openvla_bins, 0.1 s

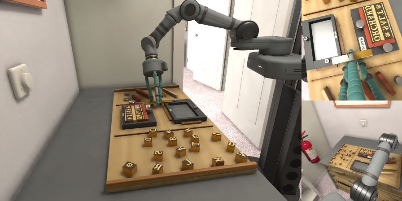R 29 6 917, 11 98 -16, -80 -1 -60, 33. Base. Camera 1182, -3 -93 -37

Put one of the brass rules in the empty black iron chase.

129 126 128 129 137 125 57 128 128 128
